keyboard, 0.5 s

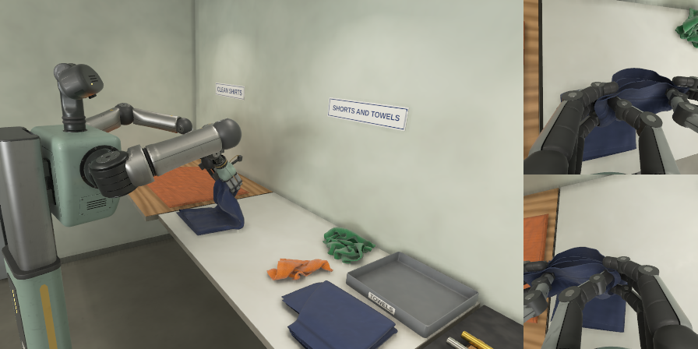R -98 518 1463, 37 82 44, 59 15 -79, 2, tips 0 -5 142, 23 -1 142, 0 14 147, -23 3 143. L -163 518 1558, 57 81 11, 40 -15 -90, 1, tips 0 4 142, 23 1 142, 0 -15 148, -23 -4 144. Base. Camera 722, 1 30 95, 100 -5 0

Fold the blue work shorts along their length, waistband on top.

R> a27 f31 s19 i2 l4 x2 L> a28 f32 s19 i2 l4 x1
